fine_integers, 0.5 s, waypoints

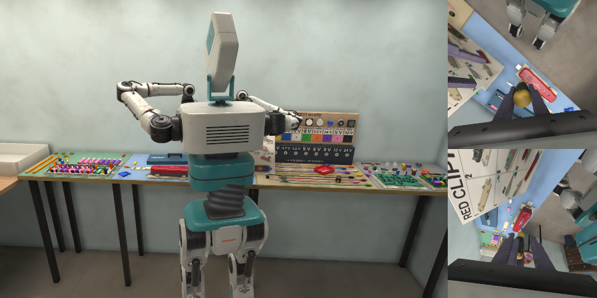R 389 -18 255, 0 68 -73, -100 0 0, 44. L 394 96 225, 0 0 -100, -57 82 1, 35. Base. Camera -1049 264 712, 91 -23 -35, -24 -97 2
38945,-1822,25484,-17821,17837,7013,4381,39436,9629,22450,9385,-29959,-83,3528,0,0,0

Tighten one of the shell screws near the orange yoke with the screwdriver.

39001,-1822,25417,-17814,17853,7012,4381,39578,9225,21943,-3208,-31255,11,137,-2,0,0
